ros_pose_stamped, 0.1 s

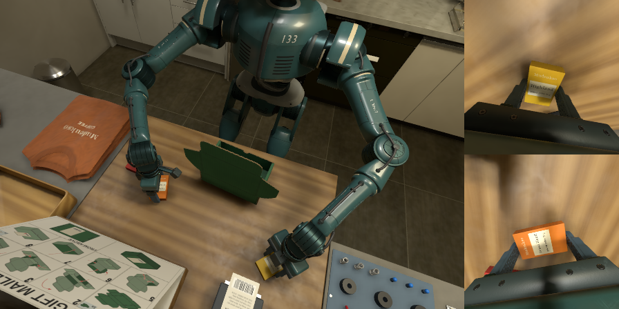R 547 -180 818, 0 0 -100, 89 45 0, 89. L 607 267 820, 19 -15 -97, 62 79 1, 55. Base. Camera 785 168 1594, -51 -19 -84, -42 91 5
right_pose: {position: {x: 0.5472, y: -0.1799, z: 0.8182}, orientation: {x: -0.525, y: -0.851, z: -0.001, w: 0.000}}
right_gripper: {position: 0.0886}
left_pose: {position: {x: 0.6070, y: 0.2670, z: 0.8200}, orientation: {x: 0.325, y: 0.938, z: -0.038, w: 0.117}}
left_gripper: {position: 0.0548}
base: {forward: 0.0000, left: 0.0000, turn_left: 0.000}

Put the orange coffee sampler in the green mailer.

right_pose: {position: {x: 0.5422, y: -0.1809, z: 0.8622}, orientation: {x: -0.525, y: -0.851, z: -0.001, w: 0.001}}
right_gripper: {position: 0.0866}
left_pose: {position: {x: 0.6070, y: 0.2670, z: 0.8200}, orientation: {x: 0.325, y: 0.938, z: -0.037, w: 0.117}}
left_gripper: {position: 0.0526}
base: {forward: -0.0002, left: -0.0002, turn_left: 0.000}
